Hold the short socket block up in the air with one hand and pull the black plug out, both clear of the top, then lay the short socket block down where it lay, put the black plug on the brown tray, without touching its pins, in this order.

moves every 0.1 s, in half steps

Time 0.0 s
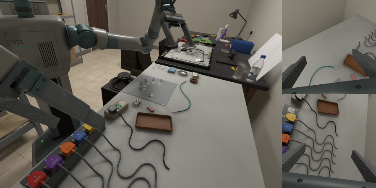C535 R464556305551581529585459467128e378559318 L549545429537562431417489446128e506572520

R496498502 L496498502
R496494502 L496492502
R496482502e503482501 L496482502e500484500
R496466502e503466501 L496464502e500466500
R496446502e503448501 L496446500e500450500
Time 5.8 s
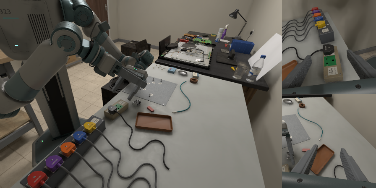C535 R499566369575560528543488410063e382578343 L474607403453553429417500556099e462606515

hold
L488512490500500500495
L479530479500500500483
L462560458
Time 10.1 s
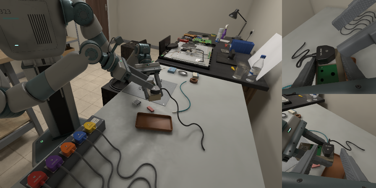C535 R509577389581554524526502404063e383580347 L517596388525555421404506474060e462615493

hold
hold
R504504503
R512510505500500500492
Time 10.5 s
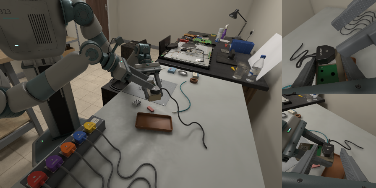C535 R509578390581554524527502404060e383580347 L517596388525555421404506474060e462615493

R525524510
R536532514500500500494e519492517
R544540517e522488518
R544540517e523480511
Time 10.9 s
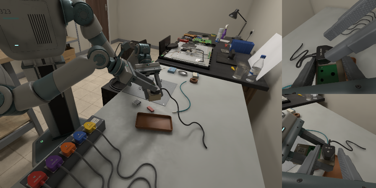C535 R515583392581554524527503404049e386580350 L517596388525555421404506474060e462615493

R536534514e520484510
R525524510
hold
R504504503
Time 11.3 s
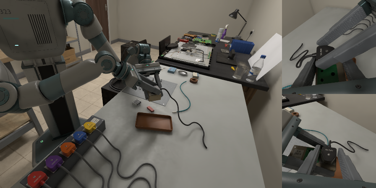C535 R520587393581554524527503404049e388578351 L517596388525555421404506474060e462615493

hold
R498498501500500500460
R498498501500500500460
R498498501500500500461
hold
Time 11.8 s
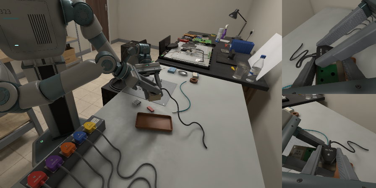C535 R520588393581554524527503404039e389578351 L517596388525555421404506474060e462615493

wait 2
R496492502 L496498502
R496488502 L496500502
R496482502 L498504501
R497476499 L498506501
R496470500e506480490 L499510503
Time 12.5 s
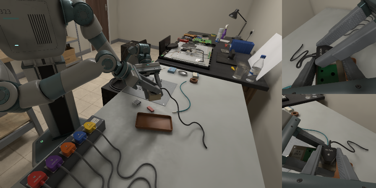C535 R520587393580555523527502404039e389577351 L517596388525554420404506474060e462615493

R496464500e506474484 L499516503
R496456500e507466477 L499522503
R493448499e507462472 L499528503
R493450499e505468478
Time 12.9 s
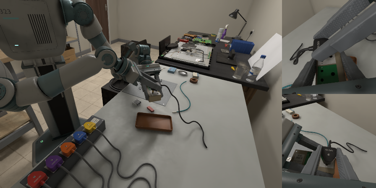C535 R520581393581554524527503404039e390573349 L517599388525555420404506474060e461616493

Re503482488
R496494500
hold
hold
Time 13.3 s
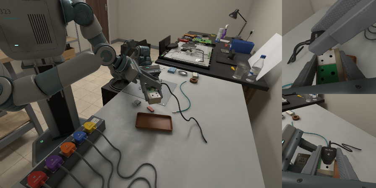C535 R520580393581554524527503404039e390571347 L517599388525555421404506474060e460616493

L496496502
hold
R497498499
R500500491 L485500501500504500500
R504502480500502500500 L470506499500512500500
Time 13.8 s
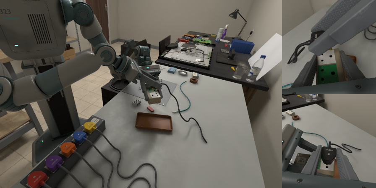C535 R520580393581554524527503404039e390571347 L517599388525555420404506474060e459616493

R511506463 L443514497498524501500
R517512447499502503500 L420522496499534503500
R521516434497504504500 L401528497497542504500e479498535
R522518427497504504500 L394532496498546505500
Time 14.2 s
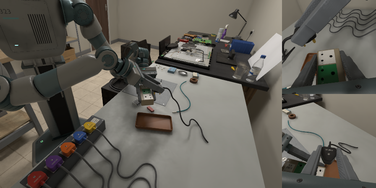C535 R522582386580555523526503403039e390569346 L507603388512555417401505489060e457616498

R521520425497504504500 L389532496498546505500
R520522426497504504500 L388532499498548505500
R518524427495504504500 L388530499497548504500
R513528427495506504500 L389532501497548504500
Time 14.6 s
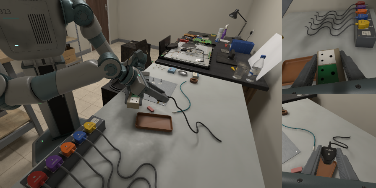C535 R526586374579557520524502403039e391566344 L490608387490554416401503514060e454615503

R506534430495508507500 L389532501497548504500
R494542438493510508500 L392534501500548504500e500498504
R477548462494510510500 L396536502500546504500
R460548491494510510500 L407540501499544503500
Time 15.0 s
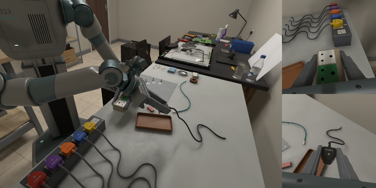C535 R526592364578561515519499402039e390565343 L473614387468553421408501538060e454615505

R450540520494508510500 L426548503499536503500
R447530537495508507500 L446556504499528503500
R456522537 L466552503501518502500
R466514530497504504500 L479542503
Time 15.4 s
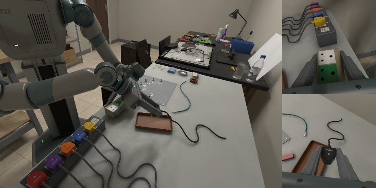C535 R519599368576565510515497401039e386570342 L463622387454551428416500554060e453615505

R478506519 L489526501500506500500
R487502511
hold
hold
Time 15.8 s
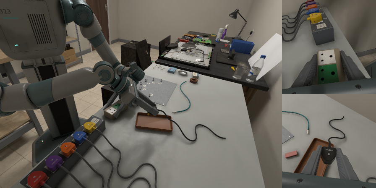C535 R517600370575565509514497401039e386572342 L462625387452552429417500556060e452615505

L498498501500500500500
L498498501
hold
R498498501 L498498501498500501510
R503504505
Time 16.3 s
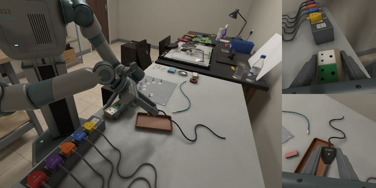C535 R517600370575566509514497401039e386572342 L462626387452552429417500556070e452615505

R509514514 L498496501498500501509
R519530526 L501484506
R528546535 L508466516500500500506
R535558541 L519438531e529482515
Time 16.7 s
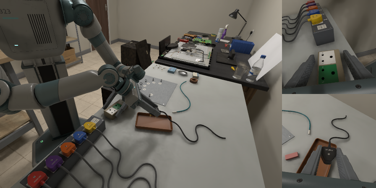C535 R520605374575566509514497401039e388573346 L463623388452552429417500556079e453615505

R534568539500500500500 L528410544501498497507e544472523
R531572536 L534394552e553464527
R523572529 L533388553
R514560520 L526404545
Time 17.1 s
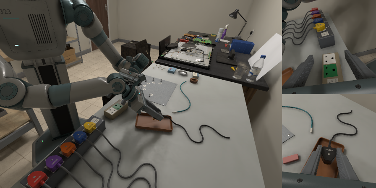C535 R526617379575566509514497401039e392576354 L469607396454553429416500555086e460610510

R507548514 L518426533
R503528505 L510456522
L503476512500500500503
hold
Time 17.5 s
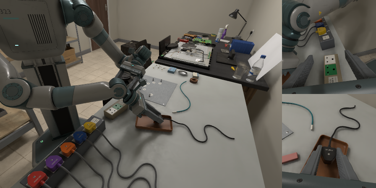C535 R527621380575565509514497401039e392578357 L471600400454553429416500555089e465606512

hold
hold
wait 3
R496498502500498500510
R496496502500498500508
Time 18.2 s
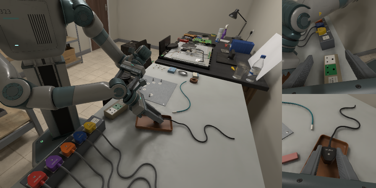C535 R527622380575565509514497401047e392578357 L471600400454553429416500555089e465605512

hold
R498496501
R498496501500500500505
R498496501
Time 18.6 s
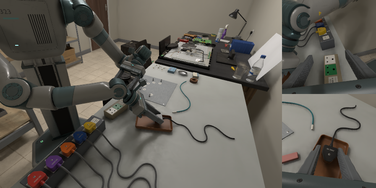C535 R527622380575566510515497401052e392578357 L471600400454553429416500555089e465605512

R494482501500500500508
R488454499
R479420497500500500508
R467392496
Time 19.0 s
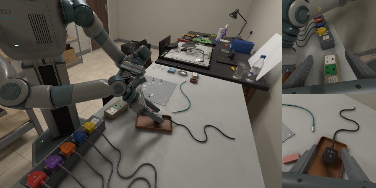C535 R526616380575566510515497401068e392577355 L471600400454553429416500555089e465605512

R455376495500500500506
R449372496
R449382496
R459406498
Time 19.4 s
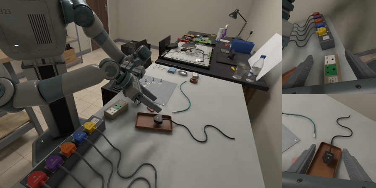C535 R519598379575565509515497401074e389572346 L471600400454553429416500555089e465605512

R470436497
R482464500
R491482500500500500503
hold
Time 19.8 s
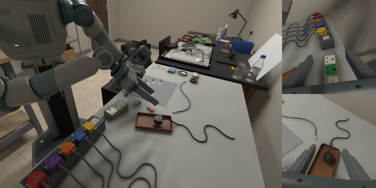C535 R515590379575566510515497401076e388569343 L471600400454553429416500555089e465605512

hold
hold
hold
hold
